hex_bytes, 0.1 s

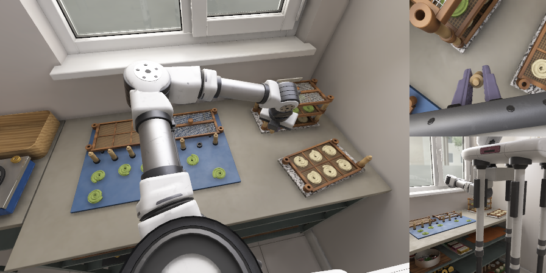R 269 523 481, 21 92 34, 86 -1 -52, 17. Base. Head -10 50. Camera 1404, 0 77 64, 100 0 0

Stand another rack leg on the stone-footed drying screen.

8969038567F4806823E41800800800800800
